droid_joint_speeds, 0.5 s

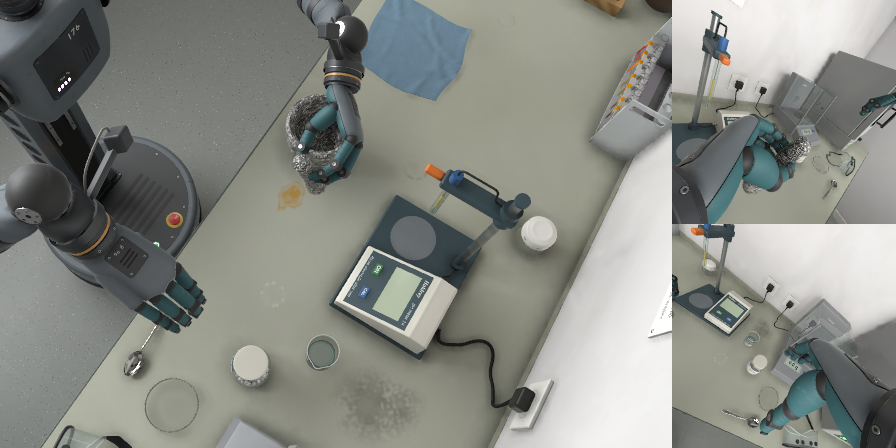R joints 120 44 -68 75 -100 105 -151, 490 -244 328, 0 0 -100, 100 0 0, 96, tips 15 -12 123, 21 106 124, 4 106 125, -13 107 122, -28 104 102. L joints 79 42 -62 77 127 -47 22, 549 39 221, -22 -90 -38, -95 28 -11, 21, tips 15 -31 123, 20 -67 125, 5 -68 125, -12 -66 121, -28 -66 109. Torso joints 699. Camera 717 -351 1205, -8 32 -94, 85 51 10

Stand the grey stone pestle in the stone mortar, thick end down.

[0.00, 0.00, 0.00, 0.00, 0.00, 0.00, 0.00, 0.00, 0.000, 0.000, 0.000, 0.000, 0.000, 0.000, 0.000, 0.000, 0.000, 0.000, 0.000, 0.000, 0.000, 0.000, 0.000, -0.22, 0.55, 0.26, 0.22, 0.29, -0.29, -0.19, 0.94, 0.000, 0.000, 0.000, 0.000, 0.000, 0.000, 0.000, 0.000, 0.000, 0.000, 0.000, 0.000, 0.000, 0.000, 0.000, 0.000]
